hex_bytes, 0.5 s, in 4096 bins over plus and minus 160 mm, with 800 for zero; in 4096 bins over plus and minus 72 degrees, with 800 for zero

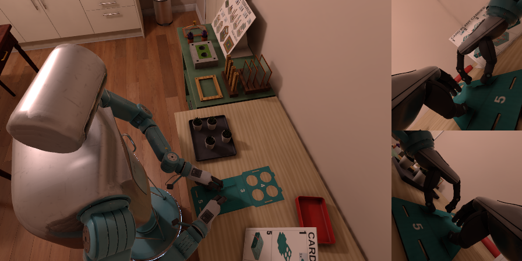R 75 889 216, 40 81 43, 55 -59 59, 23, tips 14 31 123, 21 69 126, 4 69 125. L 64 884 279, 56 80 -19, -76 59 25, 29, tips 15 -25 124, 21 -69 125, 4 -69 125. Base. Camera 917, -2 84 54, 100 2 0

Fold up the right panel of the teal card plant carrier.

800800800800800800A2380C79C8138008008008008008008177526FC80080080074B800800800800800800800800800800800800
